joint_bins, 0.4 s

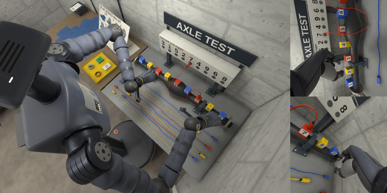R joints 20 36 -34 99 5 -60 30, 587 -273 166, 20 -24 -95, 98 12 18, 12, tips 15 28 124, 15 66 126, 7 43 74, -10 40 66, -21 39 60. L joints 69 27 -119 120 9 -110 70, 431 173 194, 24 71 -67, -95 32 -1, 12, tips 15 -28 124, 15 -66 125, 7 -43 74, -10 -40 66, -21 -39 60. Torso joints 914. Base. Camera 270 -334 1027, 7 42 -91, 88 -46 -14

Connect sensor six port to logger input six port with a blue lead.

131 126 107 98 92 145 110 31 128 128 128 128 128 128 128 128 128 128 128 128 128 128 128 98 132 136 94 135 121 160 31 128 128 128 128 128 128 128 128 128 128 128 128 128 128 128 128 128 128 128
